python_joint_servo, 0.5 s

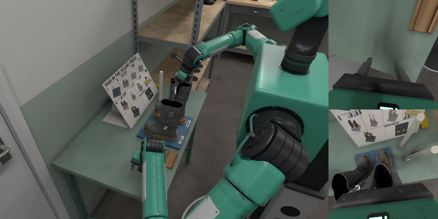R joints 71 72 -83 132 -120 74 64, 487 -316 241, 37 2 -93, -3 -100 -3, 41. L joints 30 37 -60 119 -149 87 156, 477 135 76, 30 -8 -95, -95 -5 -30, 67. Torso joints 702. Base. Camera 198 667 906, 26 -73 -63, -93 -36 4
right.servo_j([1.244, 1.265, -1.452, 2.300, -2.100, 1.295, 1.125])
right.gripper.move(0.041)
left.servo_j([0.519, 0.651, -1.040, 2.073, -2.604, 1.519, 2.727])
left.gripper.move(0.067)
torso.move(0.702)
base.move(0.000, 0.000, 0.000)

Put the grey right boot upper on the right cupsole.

right.servo_j([1.247, 1.261, -1.467, 2.296, -2.110, 1.288, 1.135])
right.gripper.move(0.036)
left.servo_j([0.518, 0.651, -1.041, 2.072, -2.605, 1.517, 2.727])
torso.move(0.703)
